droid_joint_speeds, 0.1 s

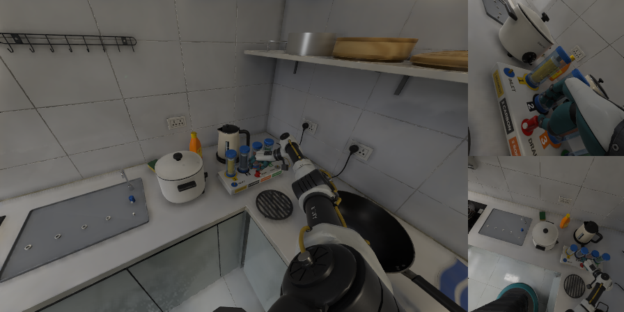R joints 35 60 39 100 -70 -85, 462 -645 903, 36 4 -93, 81 49 33, 22, tips 14 32 123, 24 68 125, 6 69 126, -10 40 66, -21 39 60. Torso joints 348. Base. Head -45 34. Camera 66 -62 1467, 57 -59 -58, -71 -71 2

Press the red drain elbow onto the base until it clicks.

[0.12, -0.03, -0.15, -0.08, -0.04, -0.08, 0.42, 0.005, -0.012, -0.003, 0.000, 0.000, 0.000, 0.000, 0.000, 0.000, 0.000, 0.000, 0.000, 0.000, 0.000, 0.000, 0.000, 0.000, 0.000, 0.00, 0.00, 0.00]
